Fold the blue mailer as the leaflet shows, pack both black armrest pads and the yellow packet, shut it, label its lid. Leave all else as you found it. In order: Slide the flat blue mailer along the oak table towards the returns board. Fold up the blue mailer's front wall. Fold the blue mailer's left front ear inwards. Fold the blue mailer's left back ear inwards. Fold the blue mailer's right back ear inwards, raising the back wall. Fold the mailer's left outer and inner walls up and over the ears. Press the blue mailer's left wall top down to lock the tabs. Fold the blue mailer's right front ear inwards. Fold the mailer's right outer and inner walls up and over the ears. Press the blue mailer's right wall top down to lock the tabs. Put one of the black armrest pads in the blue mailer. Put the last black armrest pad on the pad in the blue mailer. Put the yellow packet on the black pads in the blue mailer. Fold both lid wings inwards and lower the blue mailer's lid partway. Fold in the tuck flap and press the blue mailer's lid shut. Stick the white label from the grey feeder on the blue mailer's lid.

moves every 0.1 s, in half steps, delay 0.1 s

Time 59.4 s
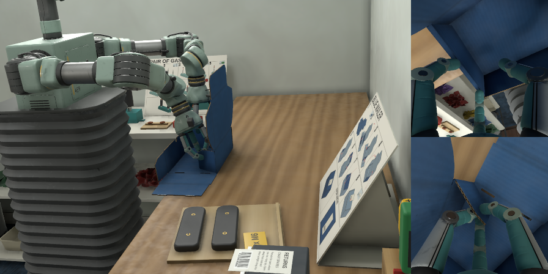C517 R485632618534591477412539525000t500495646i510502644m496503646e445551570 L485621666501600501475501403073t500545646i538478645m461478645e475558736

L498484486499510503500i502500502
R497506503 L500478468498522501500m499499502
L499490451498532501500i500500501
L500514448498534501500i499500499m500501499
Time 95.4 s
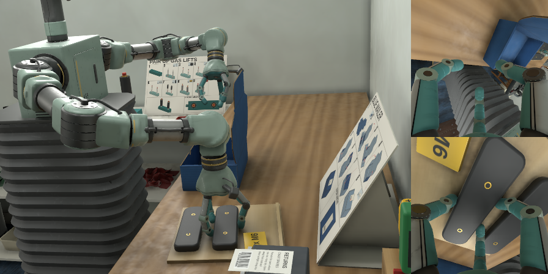C517 R495638512500600500400500509066t500451646i531520646m468520646e427565498 L500602673493587450564466431061t500539647i534481647m467481647e454561751

R499430503
R494392508
R486380522500502500500
R466396554500504500500i496489498m504489498
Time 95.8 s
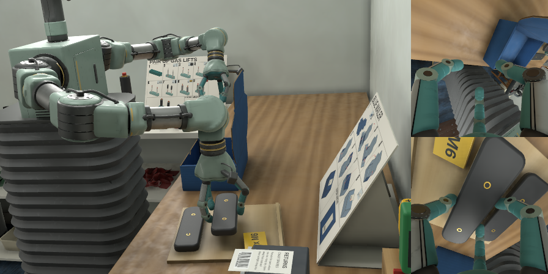C517 R494624513500600500400500510066t500450646i531519646m468519646e426558496 L500602673493587451564466431061t500539647i534481647m467481647e454561751

R446426588500506500500
R432458618501508502500
R432472631501508502500
R446480639501508502500
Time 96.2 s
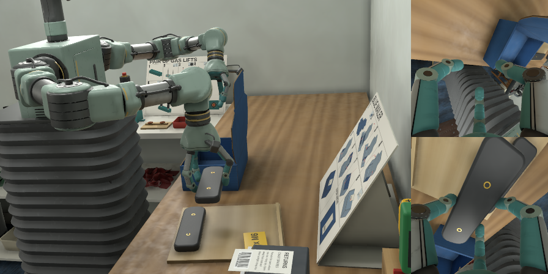C517 R485614531500600500401500514066t500450646i531519646m468519646e424554495 L500602673493587450564466431061t500539647i534481647m467481647e454561751

R464486643500506500500
R489490649500506500500
R508496649
R522498653
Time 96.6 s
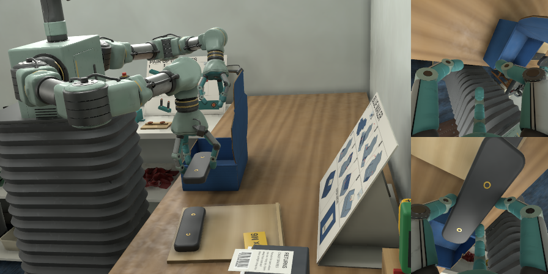C517 R481613552501600499401501517066t500450646i531519646m468519646e431554499 L500602673493587451564466431061t500539647i534481647m467481647e454561751

R529500655
R534498655
R535500653502502499500
R535500653
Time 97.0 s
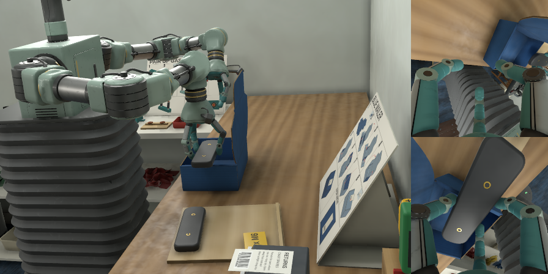C517 R487613579500600499402500518066t500450646i531519646m468519646e448556516 L500602673493587451564466431061t500539647i534481647m467481647e454561751

R533506647
R527530624
R518562589
R508600548
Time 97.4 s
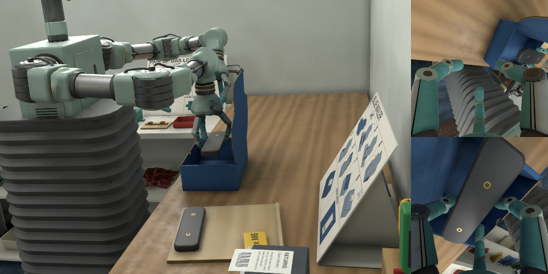C517 R492616603500600500402500519066t500450646i531519646m468519646e461558538 L500602674493587450564466431061t500539647i534481647m467481647e454561751

R502620518m503489498
R499610503e490584514
R497584499
R497544499
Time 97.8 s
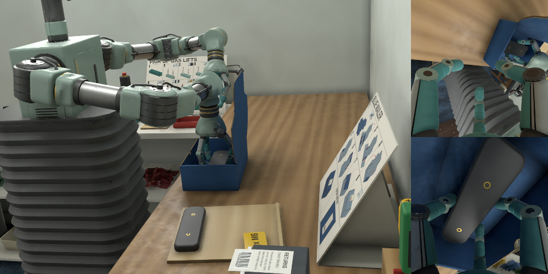C517 R493635607500600500402500519066t500450646i531519646m468519646e462570544 L500602673493587451564466431061t500539647i534481647m467481647e454561751

R497518499
hold
hold
hold
hold
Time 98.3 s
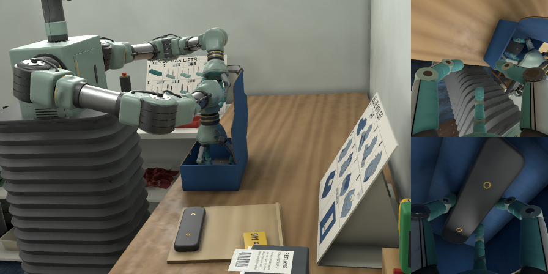C517 R493640607500600500402500519066t500450646i531519646m468519646e461575545 L500602673493587450564466431061t500539647i534481647m467481647e454561751

hold
Rt500508499i498495499m502495499
Rt500499500i499500500m501500500
Rt500499500i501501500m499501500
Rt500498500i503501500m497501500
Rt500497500i504502500m496502500
Rt500493500i512506500m488506500
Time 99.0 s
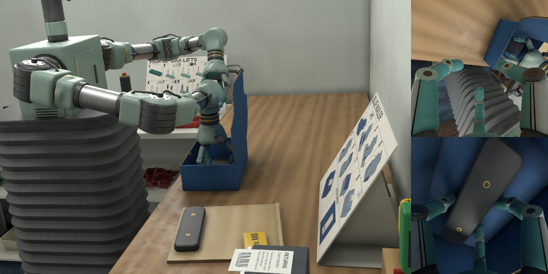C517 R493640607500600500402500519071t500447646i532520646m466520646e461575545 L500602673493587450564466431061t500539647i534481647m467481647e454561751

R497498499t500493500i513507500m487506500
Rt500498500m490505500
Rt500503500i506503500
Rt500505500
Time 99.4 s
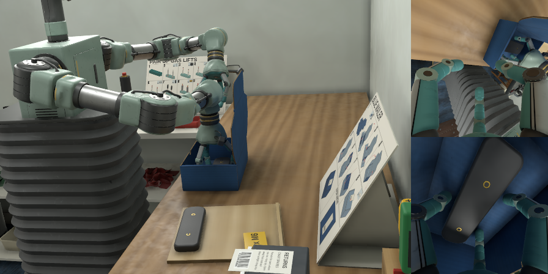C517 R493640607500600500402500519093t500442647i545527646m454527646e461575545 L500602673493587450564466431061t500539647i534481647m467481647e454561751

hold
hold
R497448499t500494500i507503500m493504500
R497398499t500493500
R498358494m495503500
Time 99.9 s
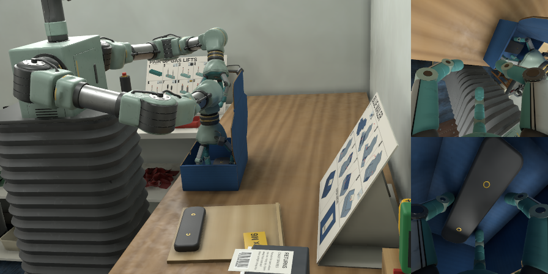C517 R493636607500600500402500519099t500442647i549529646m450529647e461571544 L500602673493587450564466431061t500539647i534481647m467481647e454561751

R492362484
R484398446i501501500
R474438405
R467472372501498502500
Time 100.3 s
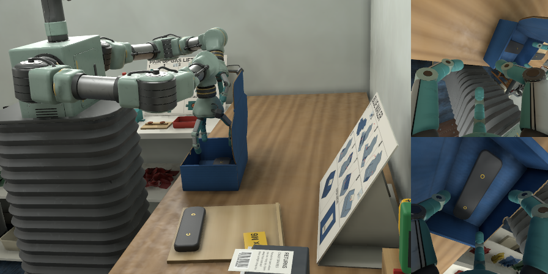C517 R493616605501600500402501518106t500439647i553530646m447530646e462559541 L500602674493587450564466432061t500539647i534481647m467481647e454561751

R464486356
R462492352501496502500
R461492353
R461492355498496501500
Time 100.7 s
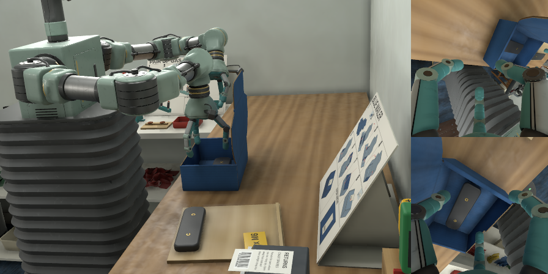C517 R487613579500600501401500517106t500439647i553531646m447530646e448555516 L500602673493587450564466431061t500539647i534481647m467481647e454561751

R461492355
R463492354498496501500
R465494353
R469496352500496500500
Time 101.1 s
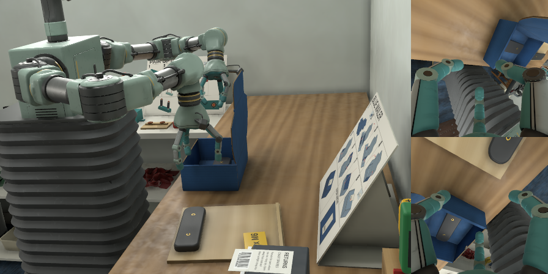C517 R481612557500600500401500515106t500439647i553531646m447530646e435554503 L500602673493587450564466432061t500539647i534481647m467481647e454561751

R473498351500494500500
R479500351500494500500
R483506356500492500500
R486534384
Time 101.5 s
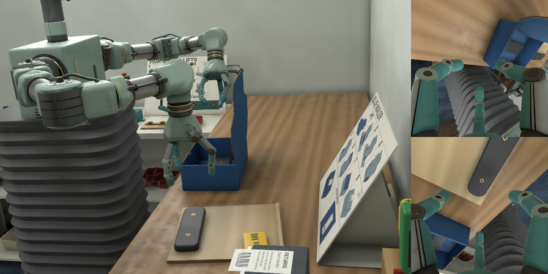C517 R476612528500600501401500512106t500439647i553531646m447530646e415552490 L500602673493587450564466431061t500539647i534481647m467481647e454561751

R489560419
R492558458498498501500
hold
R499508498
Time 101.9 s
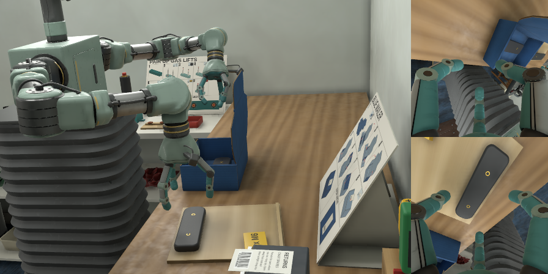C517 R475620515499600501400499510106t500439647i553531646m447530646e410555488 L500602673493587451564466431061t500539647i534481647m467481647e454561751

hold
hold
hold
hold
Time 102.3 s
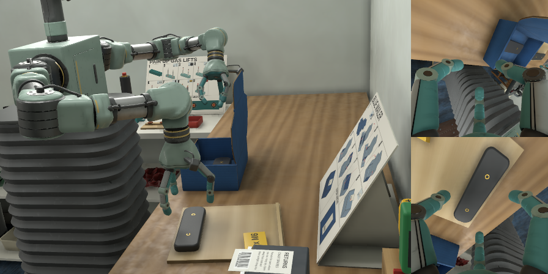C517 R475621515500600500400500509106t500439647i553531646m447530646e410555488 L500602673493587451564466431061t500539647i534481647m467481647e454561751

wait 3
R496530501
R494560500
R493578498
R495570498
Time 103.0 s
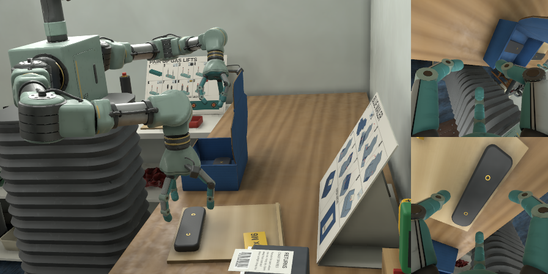C517 R474629515499600500400499509106t500439647i553531646m447530646e410559488 L500602673493587450564466431061t500539647i534481647m467481647e454561751

R495558497
R496546499
R498528501
hold
